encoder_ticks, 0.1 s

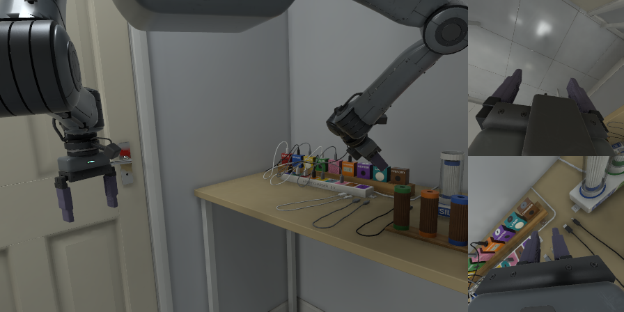R joints -50 48 -8 110 51 -71 -78, 153 -592 137, 4 -72 -69, -94 20 -26, 27. L joints -48 5 -6 134 15 -85 23, 160 241 143, 0 0 -100, 50 -87 0, 94. Torso joints 669. Base. Camera -629 214 375, 91 -37 -18, -39 -92 -6
1481,2593,1953,3299,2627,1243,1162,27,1496,2105,1974,3569,2224,1080,2306,94,669,0,0,2048

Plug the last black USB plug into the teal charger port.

1537,2667,1745,3238,2755,1280,1089,27,1496,2106,1974,3569,2224,1081,2307,94,669,0,0,2048
